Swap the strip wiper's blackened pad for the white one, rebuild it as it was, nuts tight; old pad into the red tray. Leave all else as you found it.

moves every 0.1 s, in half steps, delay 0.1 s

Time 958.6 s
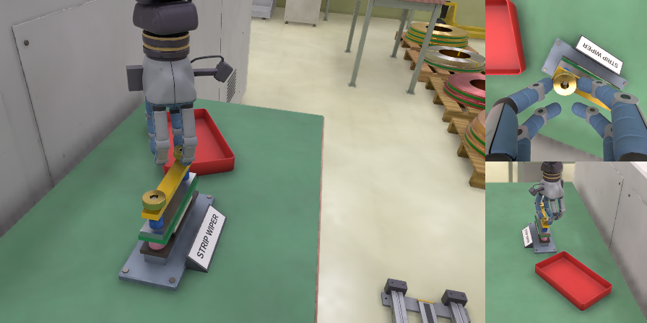C533 R479576375500600500519500402029t519476647i518522646m482515644r482485644e535457323

R502500518498616500500t500494499i500507500m500510501r500489501
R504500518498618500500t500496499m500510501r500489501
R508502515500618498500i500503500m500508501r500492501
R512502515500620498500
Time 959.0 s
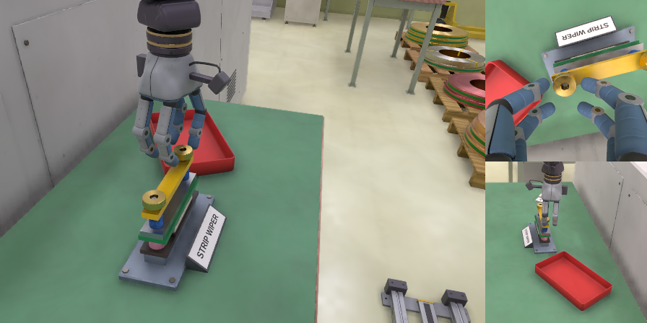C533 R480576378500600500441500419040t519472647i518528646m482525646r482474646e535458325

R513500511500618500500
R515500508500618500500
R517500504498618500500
R518500502498620500500r500499500
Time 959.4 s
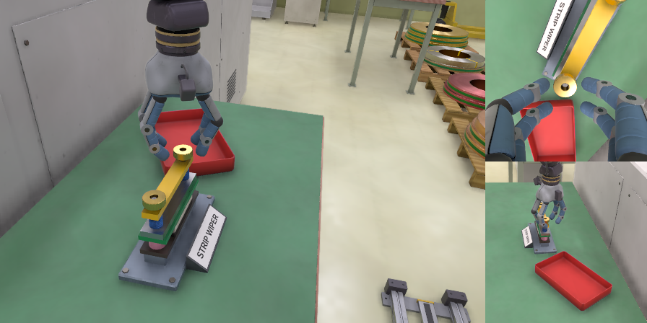C533 R483576380500600500401500489040t519472646i518528646m482527646r482473646e537458326

R520500498500620500500
R517500494500618500500
R515500490498618500500
R511500487498618500500
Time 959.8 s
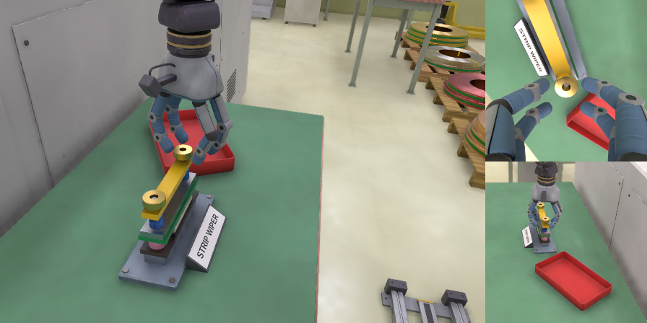C533 R486576379500600500425500567040t519472646i518528646m482527646r482472646e539456325

R508500485500618500500
R507500487500594500500
R503500494500550500500
hold
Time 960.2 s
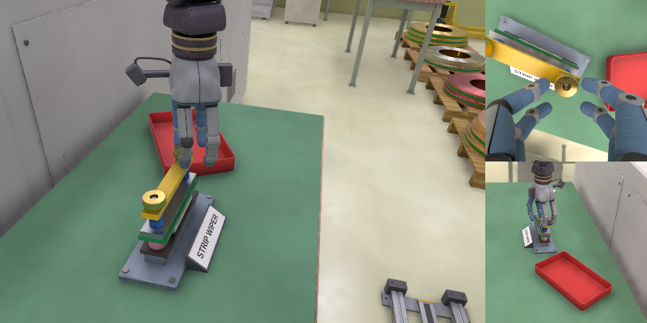C533 R488576377500600500479499598040t519472646i518528646m482527646r482472646e540455323

hold
hold
Rt500503500i500497500m500497500r500503500
Rt500507500i500493500m500494500r500506500
Ri500495500m500496500r500510500
